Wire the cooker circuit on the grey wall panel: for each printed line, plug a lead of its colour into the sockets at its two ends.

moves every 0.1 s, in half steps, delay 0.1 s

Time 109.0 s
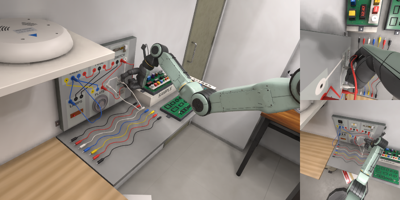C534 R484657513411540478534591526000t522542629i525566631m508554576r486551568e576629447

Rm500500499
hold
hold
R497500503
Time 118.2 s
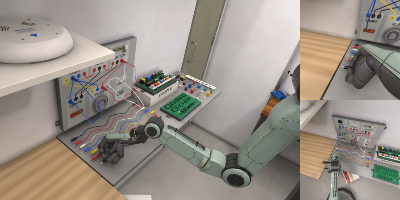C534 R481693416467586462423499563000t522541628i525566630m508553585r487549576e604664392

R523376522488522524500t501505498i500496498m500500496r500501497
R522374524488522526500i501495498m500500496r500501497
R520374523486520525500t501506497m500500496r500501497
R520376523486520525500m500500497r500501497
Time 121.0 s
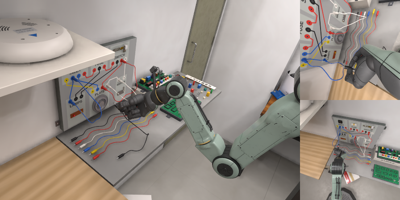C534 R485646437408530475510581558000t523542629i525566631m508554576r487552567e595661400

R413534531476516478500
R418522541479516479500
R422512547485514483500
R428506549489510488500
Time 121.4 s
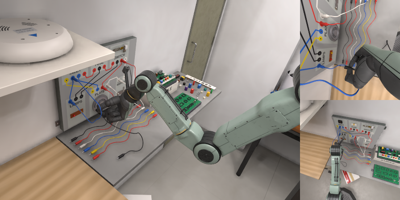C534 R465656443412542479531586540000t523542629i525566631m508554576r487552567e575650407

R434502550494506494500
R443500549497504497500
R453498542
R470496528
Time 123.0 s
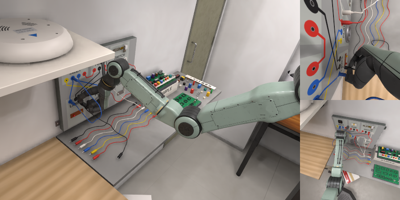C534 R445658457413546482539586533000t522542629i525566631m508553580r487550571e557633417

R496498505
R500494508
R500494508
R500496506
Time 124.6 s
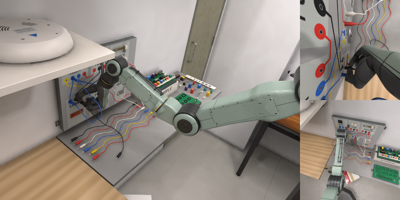C534 R443657459413546482539586533000t522542629i525566631m508554576r487552568e555631419

R494500506t502509496i501491495
R494500506i501490495
R494500506t503510495i502489494
hold
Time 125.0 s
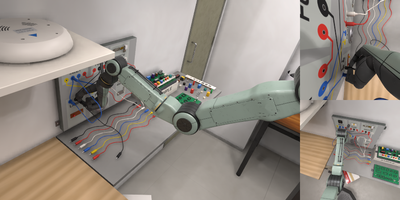C534 R443657460413546482539586533000t521542629i525566632m508554576r487552568e555630419

hold
hold
R497500503t503513494i502487492
Rt504520489i503480487m500500501r500499501
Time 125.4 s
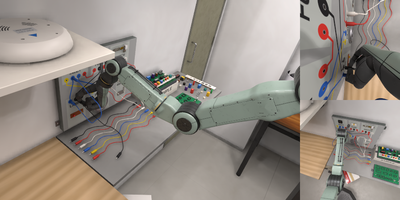C534 R442657460413546482539586533000t521543628i526566632m508554576r487552568e555630419

R494500505t505525486i501476483
R494500505t505525485m500501500r499500500
R495502503t505521488i503478484m500501499r500501498
R495502503i504478484
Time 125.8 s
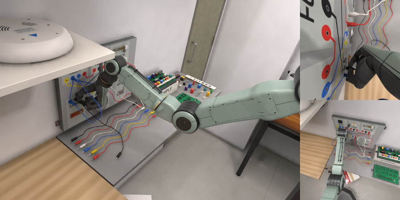C534 R442656460413546482539586533000t519543628i525567633m508554577r486551568e554630420

R494502505t506523487i505476482
R492502506t506525485i506474480
R489502509
R489502509
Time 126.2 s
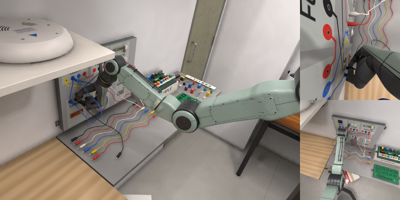C534 R441656460413547482539586533000t519544628i524567633m508554576r487552567e554629420

R488502511t507524486r500500501
R488502513
R486502512
R486502512
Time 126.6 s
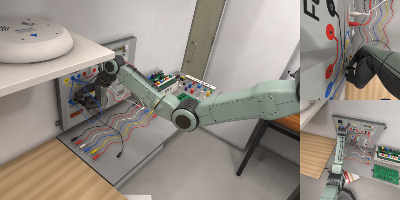C534 R440656461413546481539586533000t519544628i524567633m508554576r487552567e553628420

R494502505
R502502501
R503502499
hold
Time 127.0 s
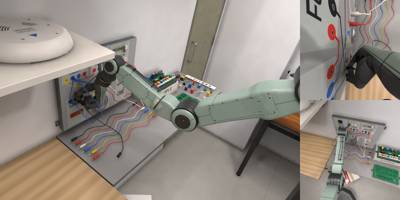C534 R440656461413546482539586533000t519544628i524567633m508554576r487552568e553628420

hold
R504502501t506523487i505477483m500499501r500499501
R508498502t505511493i503489490m500499506r500498505
R523490505t503498499i500504496m500500507r500499506
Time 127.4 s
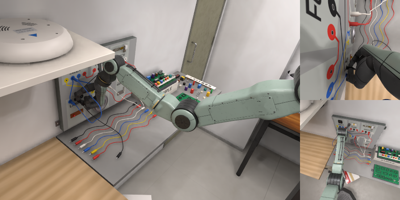C534 R440656461413546481539586533000t520544628i525566633m508554577r487551568e553628420

R543478509t502493501i498510498m500498510r500497509
R573462515t501493500i497510499m500499509r500498508
R590452514501496503500i498507501
R593458504509484505500t500498500i500502500
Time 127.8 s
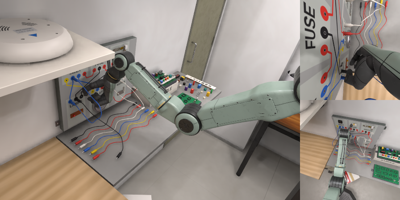C534 R452651464413546482539586533008t522537629i524576630m508552589r487548579e558633421

R588472488517468507500
R577486470526454510500i500499500
R565494460533446515500
R560498456535444515500
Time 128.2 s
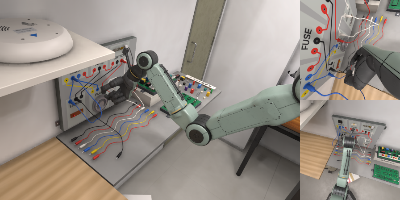C534 R470645460417545466521581554010t522536629i524577630m508552590r487548580e571643420

R558498455538446514500
R557500453542448513500
R555498452544450514500
R555498452544450514500
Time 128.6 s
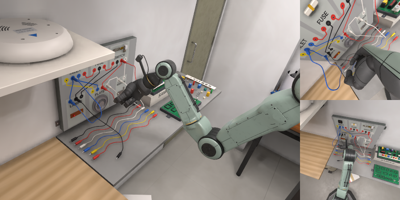C534 R484645449430550449486560578010t522536629i523576630m508552590r487548580e584653414

R554500454544452514500
R549514465543452509500
R539532477542450505500
R525556495540448500500
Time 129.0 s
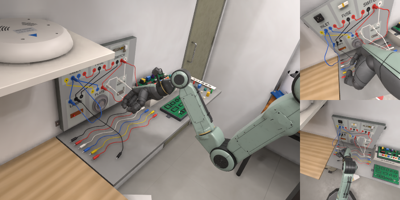C534 R496647440445562444451529582010t522536629i523576630m508552590r487548580e597660406

R514576509535448494500
R510584514533450494500
R512586514535450496500
R513586512532452499500
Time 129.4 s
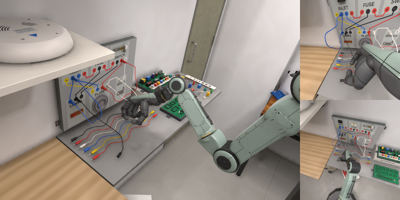C534 R501665442469579447422511561010t522536629i523576630m508552590r487548580e600661406

R513586512529456501500
R508578509520472502500
R503564503508488500500
R502542501
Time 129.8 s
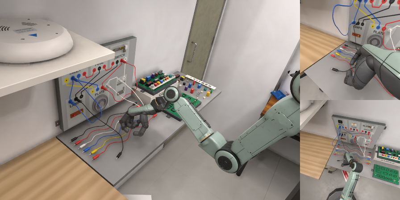C534 R503684445482587454408501539010t522536629i523576630m508552590r487548580e602661406

R500522500
R500508500
hold
hold
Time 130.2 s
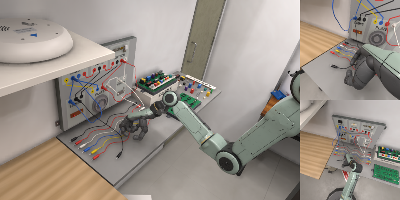C534 R503688445482587455408501538010t522536629i523576630m508552590r487548580e603661405

R489512482
R479522466502502501500
R475526459
R475526459
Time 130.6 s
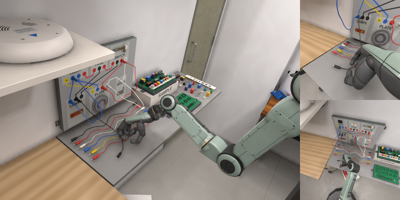C534 R501691440482588456408500539010t522536629i523576630m508552590r487548580e604662403

R475526461
R478526464
R484528472499502502500
R489526482
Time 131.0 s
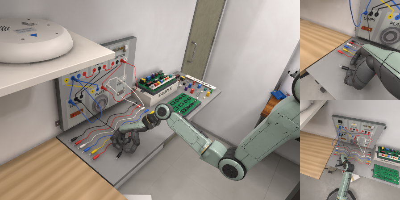C534 R495697431482588456408500539010t522536629i523576630m508552590r487548580e604663399

R496518492
R500512500
R499506502
Rt500501500
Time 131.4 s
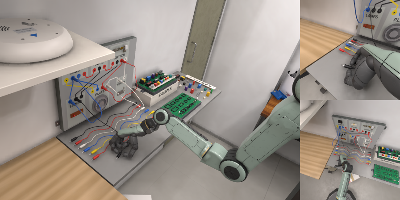C534 R494701430481588456408500540010t523536629i523576630m508552590r487548580e605663398

Rt499501500
hold
hold
R501502498t499504500i500496500
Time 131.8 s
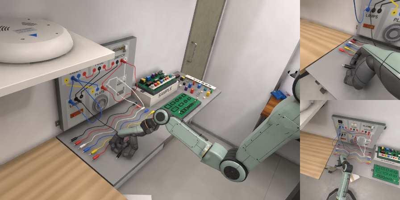C534 R494701430481588456408500540009t523536628i523576630m508552590r487548580e605663398

R499502497
R499502497i501495500
Rt500502500i501495500
Ri501495500
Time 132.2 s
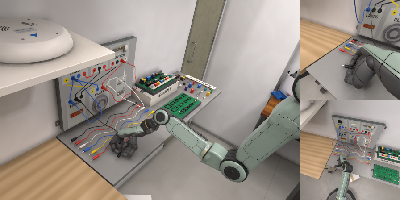C534 R494701429481588456408500540004t522539628i524572630m508552590r487548580e605663398

Rt500502500i500495500
Rt499503500i500495500
Rt500499500i500499499
Rt500503499i501497498m500500498r500500499
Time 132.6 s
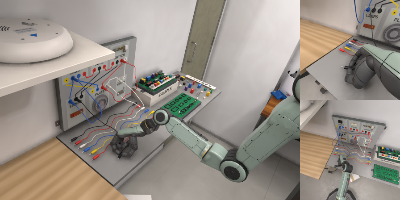C534 R494701429480588456408500540000t522541628i525567631m508552590r487548580e605663398

R500480500498502499500t500506498i501494497m500499496r500500496
R501450504494506500500t500507498
R503430516480520502500m500500496r500500496
R508424528464534501500t501505498m500500496r500500497
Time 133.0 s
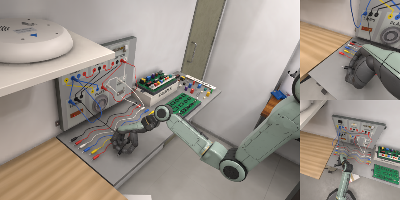C534 R494694430478586453410501544000t522541629i525566630m508552586r487548576e605663398

R512422535453542502500m500500496r500500497
R511422537451544501500t501506497i501494497m500500496r500501497
R510422535451544501500m500500496r500501497
R511422533449544501500m500500496r500501497
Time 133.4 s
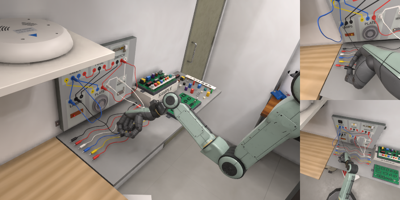C534 R496675437460566437429521567000t522542629i525566630m508552581r487549572e605663401

R511422533449542501500r500501497
R511420533449542501500m500501498r500501497
R511418531447542502500
R509418532447540502500m500502498r500502499
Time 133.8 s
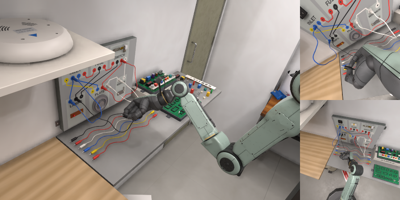C534 R497656444437540433453549574000t522542629i525566630m508553577r487550568e604662404

R502424534446538498500
R495432536445538495500
R482446543444534493500
R470458549442530490500
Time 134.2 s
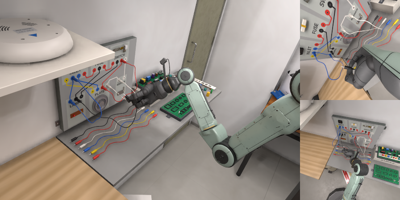C534 R496639452419516444475578557000t522542629i525566630m508554576r487552568e600659411

R460468553443528486500
R453476555443528482500
R449478555443526480500
R447476555444526478500
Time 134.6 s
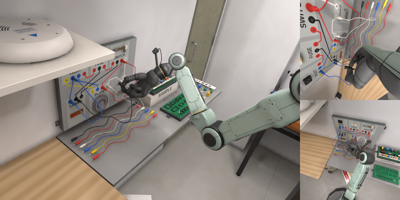C534 R486632465409505459496598521000t522542629i525566630m508554576r487552568e589651424

R445482556458522480500
R441490555478514489500
R445496550491506495500
R451498543
